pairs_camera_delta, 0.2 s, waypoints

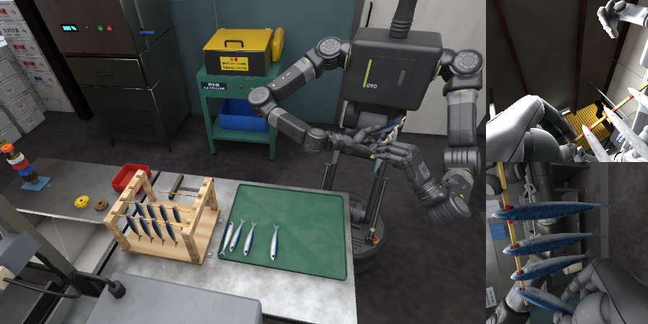R 461 -100 944, 80 -59 7, 59 81 8, 7, tips 16 31 124, 15 61 126, 7 45 62, -10 43 56, -22 42 51. L 392 -33 799, -68 -32 67, 11 85 52, 0, tips 15 -40 124, 22 -54 125, 4 -52 125, -12 -50 122, -27 -51 109. Base. Camera 876, -7 -73 -68

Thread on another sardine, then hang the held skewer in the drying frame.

R: position x=+0 y=+0 z=+0 grip=-7 thumb thumb_x=+0 thumb_y=+0 thumb_z=+0 index index_x=+0 index_y=-1 index_z=-1 middle middle_x=+0 middle_y=+0 middle_z=+1 ring ring_x=+0 ring_y=+0 ring_z=+0 little little_x=+0 little_y=+0 little_z=+0 | L: position x=+0 y=+0 z=+0 rotation rx=+0.1 ry=+0.0 rz=+0.0 thumb thumb_x=+1 thumb_y=-23 thumb_z=-10 index index_x=-1 index_y=+10 index_z=-4 middle middle_x=+0 middle_y=+6 middle_z=-3 ring ring_x=+1 ring_y=+4 ring_z=-2 little little_x=+0 little_y=+0 little_z=+0 | base forward=+0 left=+0 turn_left=+0.0
